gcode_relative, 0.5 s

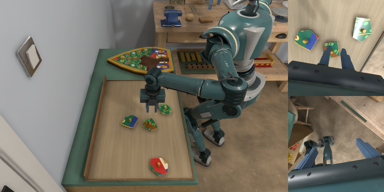R 356 -323 291, 0 0 -100, 0 -100 0, 110. L 141 565 90, 1 -1 -100, -72 -69 0, 28. Base. Camera -256 1040 801, 49 -51 -71, -73 -69 0

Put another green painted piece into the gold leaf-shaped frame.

T2 G91 G1 X-23.4 Y35.7 Z-4.2
